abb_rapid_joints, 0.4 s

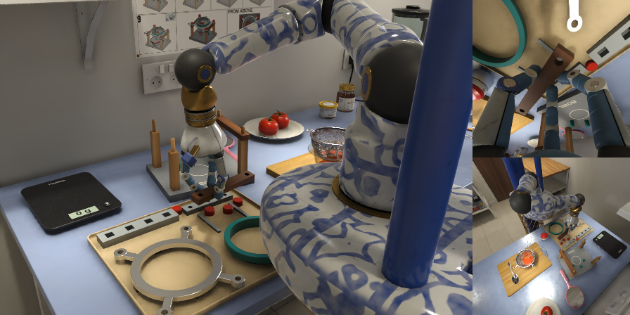R joints 42 78 78 127 -89 80 77, 405 78 96, 1 -12 -99, 99 11 0, 23, tips 0 -25 153, 13 10 147, -14 10 147. Torso joints 573. Base. Camera -231 557 526, 69 -60 -42, -65 -76 1
MoveAbsJ [42.3,77.6,78.1,127.1,-88.6,79.8,77.2], vmax, fine, tool0;
g_MoveTo 23.4;
Set_thumb [0.0,-25.4,153.3];
Set_index [12.9,10.5,146.7];
Set_middle [-14.0,9.8,147.1];
Set_torso [572.9];
Set_base [0.0,0.0,0.0];

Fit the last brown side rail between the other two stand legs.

MoveAbsJ [45.2,72.3,88.6,127.2,-79.9,84.4,60.5], vmax, fine, tool0;
g_MoveTo 8.0;
Set_thumb [0.0,-15.1,152.8];
Set_index [13.7,0.7,145.3];
Set_middle [-12.6,2.3,145.2];
Set_torso [574.0];
Set_base [-0.1,0.0,0.0];
